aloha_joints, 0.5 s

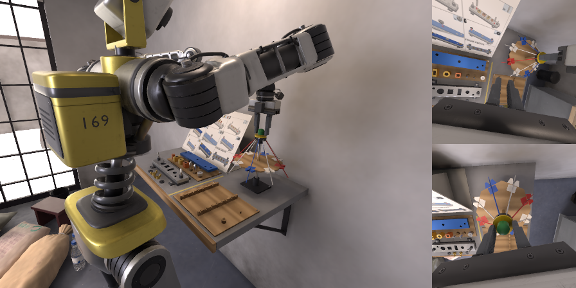R joints 111 18 -116 77 -66 77 50, 514 -89 239, 0 0 -100, 3 -100 0, 35. L joints 105 48 -90 111 -79 73 56, 445 114 318, 21 -34 -92, -17 -94 31, 14. Torso joints 466. Base. Camera -196 -496 454, 70 64 -32, 68 -73 3
[1.832, 0.842, -1.565, 1.934, -1.374, 1.283, 0.973, 0.13, 1.930, 0.313, -2.033, 1.337, -1.149, 1.337, 0.866, 0.31, 0.466, 0.000, 0.000, 0.000]

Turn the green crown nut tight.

[1.833, 0.842, -1.565, 1.933, -1.373, 1.284, 0.973, 0.13, 1.872, 0.340, -1.929, 1.341, -1.236, 1.397, -0.261, 0.31, 0.466, 0.000, 0.000, 0.000]
